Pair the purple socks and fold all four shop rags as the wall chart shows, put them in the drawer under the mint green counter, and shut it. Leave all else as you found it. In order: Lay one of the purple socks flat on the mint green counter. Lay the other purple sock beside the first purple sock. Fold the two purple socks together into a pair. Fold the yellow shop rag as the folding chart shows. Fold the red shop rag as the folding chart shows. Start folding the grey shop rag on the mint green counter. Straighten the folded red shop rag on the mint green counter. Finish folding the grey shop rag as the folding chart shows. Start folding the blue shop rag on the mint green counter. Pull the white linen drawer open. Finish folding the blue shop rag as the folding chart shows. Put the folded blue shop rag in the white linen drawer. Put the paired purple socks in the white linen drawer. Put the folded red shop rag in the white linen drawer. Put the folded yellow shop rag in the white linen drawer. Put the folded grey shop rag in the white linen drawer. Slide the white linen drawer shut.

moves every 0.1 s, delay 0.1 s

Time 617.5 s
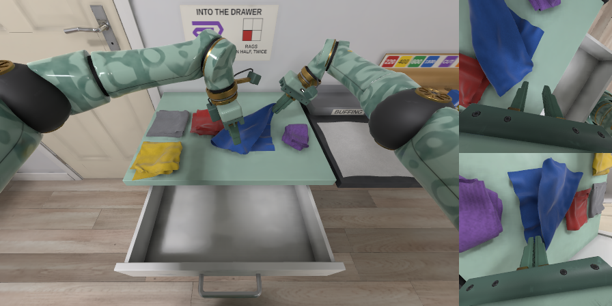C549 R537591380447584508415447497002e566542303 L502589340521598499525493403029e428533302 E500549

L516503503502511498500
L517503503502510498500
L518504504502508498500
L520507506502507498500
L522510508502506498500
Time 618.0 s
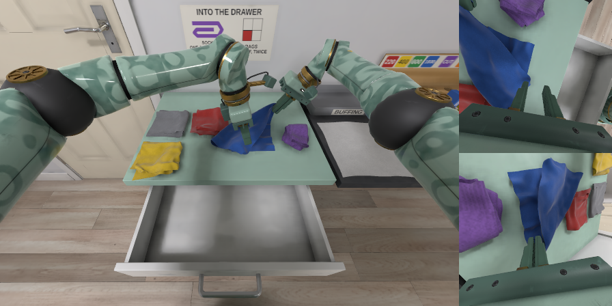C549 R537591380447584508415447497002e566542303 L511591342524597498506496400029e437535303 E500549

L525512510502506497500
L525514511502506497500
L525515511502505498500
L523513511502504498500
L520512510502503498500
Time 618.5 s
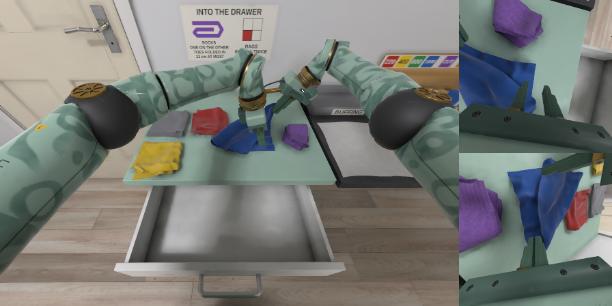C549 R537591380447584508415447497002e566542303 L523598348527596497495498400029e452540301 E500549

L515509508502502499500
L510506505501502500500
L505502502501501500500
hold
hold
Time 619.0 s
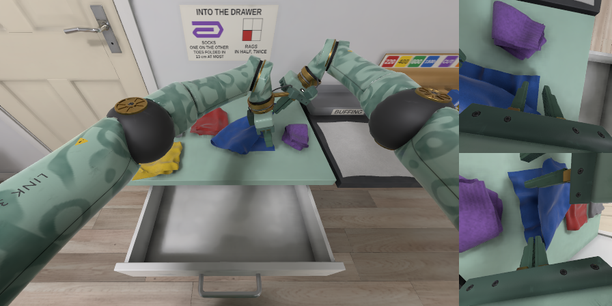C549 R537591380447584508416447497002e566542303 L529602351528596497492499400029e466543297 E500549

hold
hold
L502503501500499498500
L504507502500498497497
L507512503500497496500
L508515504500497495500
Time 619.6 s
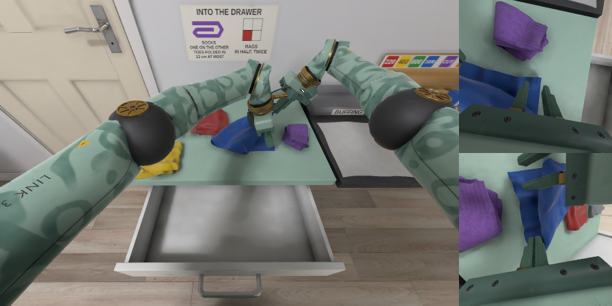C549 R537591380447584508415447497002e566542303 L530604351531595498494500400026e466544297 E500549

L507514504500497495500
L506510503500498496500
L504505502
hold
hold
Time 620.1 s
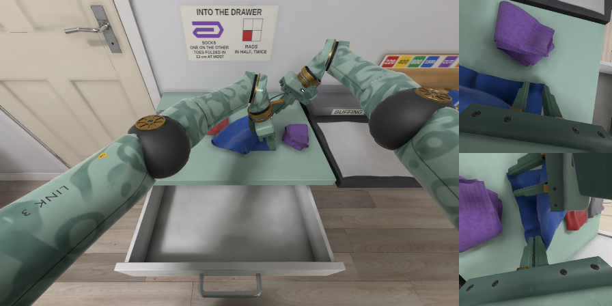C549 R537590380447584508415447497002e566542304 L533609353537593499497500400026e472548295 E500549

hold
hold
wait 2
L500502499500500500493
hold
hold
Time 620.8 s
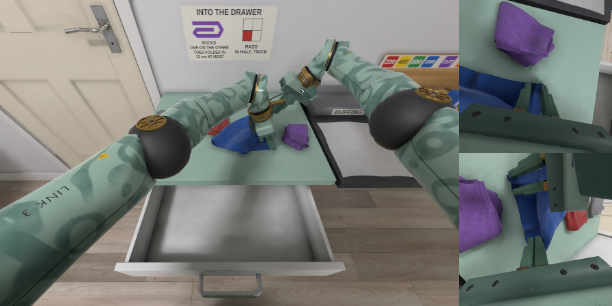C549 R537591380447584508415447497002e566542303 L533609353537593499497500400019e472548295 E500549

hold
L499502499500500500495
hold
hold
hold
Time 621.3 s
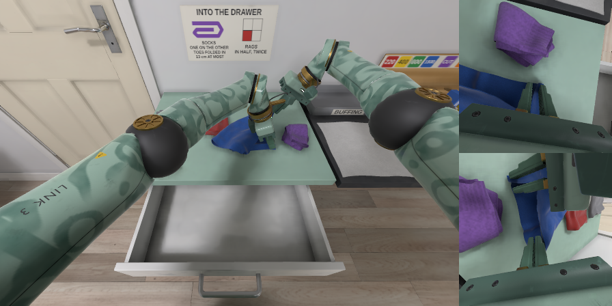C549 R537591380447584508415447497002e566542303 L533609353538593499497500400015e471548295 E500549

L500502500500500501495
hold
hold
hold
L499502499500500500497
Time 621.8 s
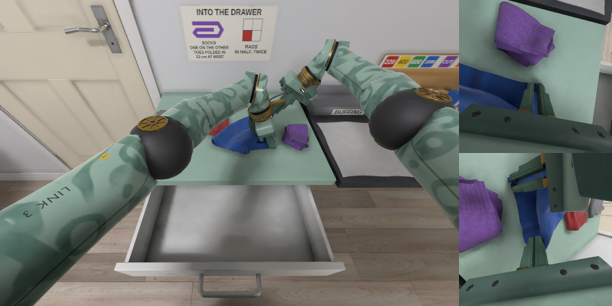C549 R537591380447584508415447497002e566542303 L533609353537593499497500400009e473548294 E500549

hold
L499502499500500500504
hold
L500502499500500501495
hold
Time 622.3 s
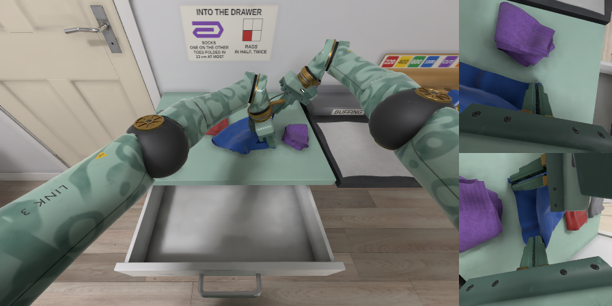C549 R537591380447584508415447497002e566542303 L533609353538593499497500400002e471548295 E500549

hold
hold
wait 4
R500499500 L498499498
R500498500 L497496497
R500495499500500499500e505498501 L496490497500501500500
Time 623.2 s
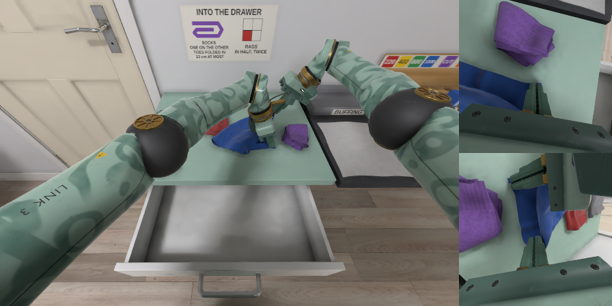C549 R537590380447584508416447497002e565542303 L533609353537593499497500400002e471548295 E500549

R500493498e509497500 L495485495500502501500
R500493498500500499500e509496499 L493483494500502501500
R500493498500500499500e508496499 L492483493500502501500
R500491498e511496499 L492483493501504501500
R500489496500500499500e513495498 L492482491502505501500
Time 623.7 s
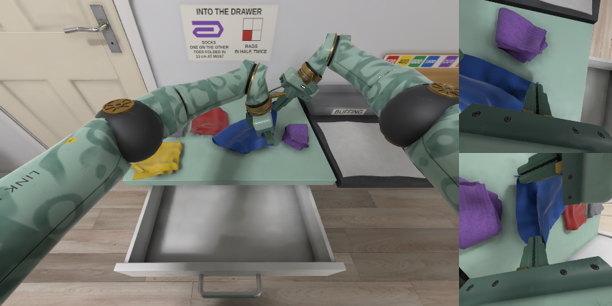C549 R537587380448585508414448497002e569540303 L530601350536593499494501400002e461544299 E500549

R500489494 L490482489502507501500
R499488492500500499500 L488482487503508502500
R499486491 L486482485504509502500
R499485490500500499500 L486481485504510502500
R498484488500500499500 L484481485504512502500
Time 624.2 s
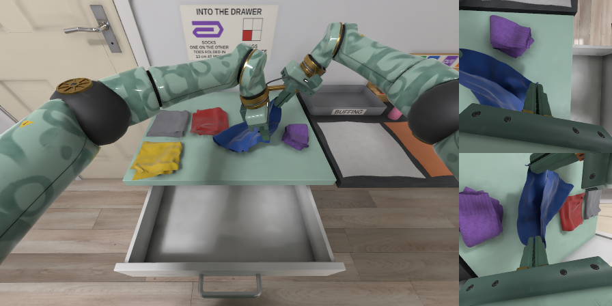C549 R537581377450586508413450497002e577537301 L524592345533594500481507402002e449538302 E500549

R499485487500500499500 L484481484504513502500
R499484487500500499500 L484481484504512501500
R498484487 L484481484504511501500
R498485485499500498500 L483480485504512501500
R498484484 L482480486503512501500
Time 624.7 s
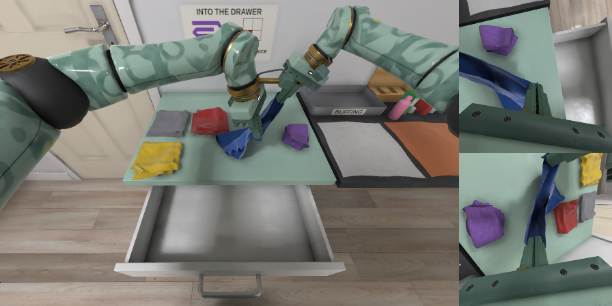C549 R536574370453588509412453498002e587533298 L516582337531595501461514409002e436531302 E500549

R497484482499500498500 L482480486503512501500
R497484481 L481480486503511501500
R497483479499499498500 L479480486504512501500
R497483478498499498500 L478480485504512501500
R496482477498499498500 L478480485503512501500
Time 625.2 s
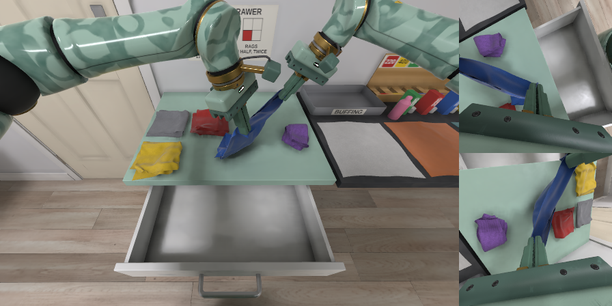C549 R535565360456590507410456498002e593529295 L506572330530596501443519420002e425524300 E500549

R496483475498500498500 L478480486503512501500
R496483475498500498500 L479481486503512501500
R496484475498500498500 L480481487503512500500
R496484475 L480482487503511500500
R496484474498499499500 L481483487503511500500
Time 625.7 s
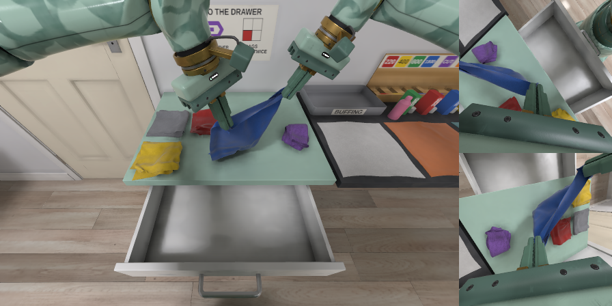C549 R533557348460591505409460499002e599524291 L495562323529596500427523436002e414518296 E500549

R496484473498499499500 L482482487503511501500
R496484472498500498500 L482482487503511501500
R496483469499500498500 L482482486504511500500
R495483466 L482482485504512500500
R494482464498500499500 L481481486503512500500
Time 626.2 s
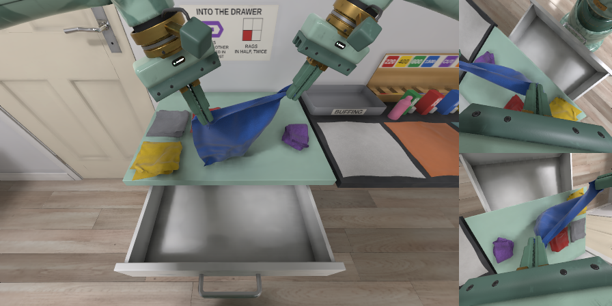C549 R531549333462593503407462499002e603519287 L486553317530596501416527453002e404514291 E500549

R495483465498500498500 L482482486503511500500
R495484466 L483483488503511500500
R495485468499499499500 L485485488503510500500
R496487471498499499500 L487486490503508500500
R497489476 L488488491502507500500
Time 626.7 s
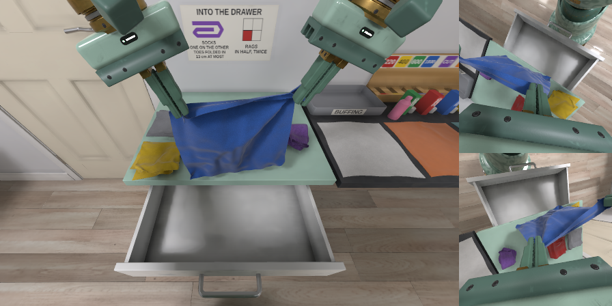C549 R528541315464593501407464499002e607515283 L477544310530595501409529472002e396510284 E500549

R498491483 L492492493501505500500
R499494489 L495495496501503500500
R500497494 L497497498
L498499499500501501500
hold
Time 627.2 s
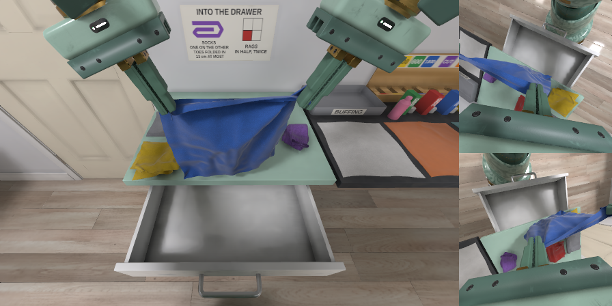C549 R527539309465594500406465499002e608514281 L474541308531595501407530478002e393509281 E500549

hold
hold
hold
hold
hold
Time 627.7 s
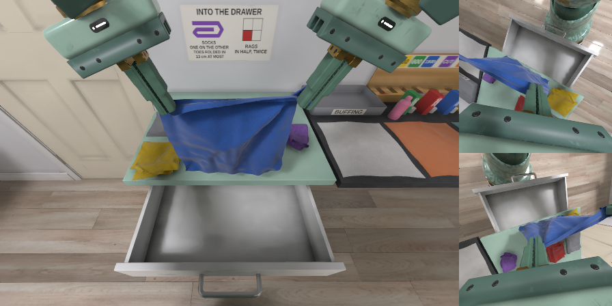C549 R527539309465594500406465499002e608514281 L474541308531595500407530479002e393509281 E500549

hold
hold
hold
hold
hold
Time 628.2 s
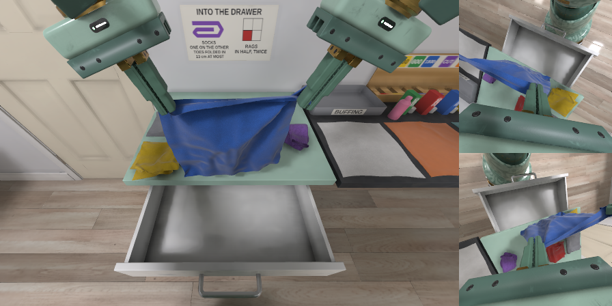C549 R527539309465594500406465499002e608514281 L474541308531595500407530479002e393509281 E500549

hold
hold
hold
hold
hold
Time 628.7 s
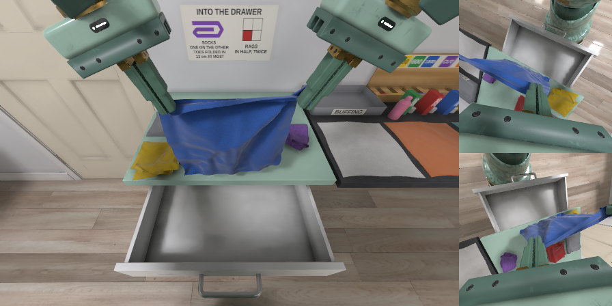C549 R527539309465594500406465499002e608514281 L474541308531595500407530479002e393509281 E500549

hold
hold
hold
hold
hold
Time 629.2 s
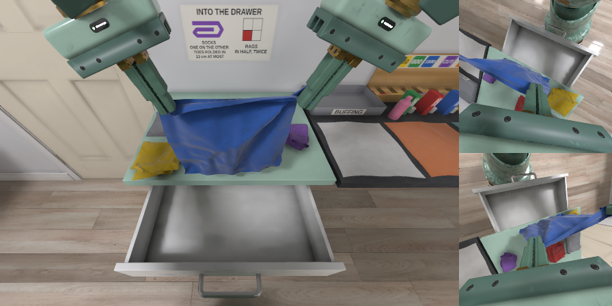C549 R527539309465594500406465499002e608514281 L474541308531595500407530479002e393509281 E500549

hold
hold
hold
hold
hold
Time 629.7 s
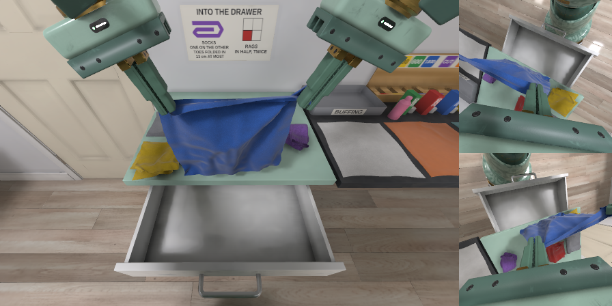C549 R527539309465594500406465499002e608514281 L474541308531595500407530479002e393509281 E500549

hold
hold
hold
hold
hold
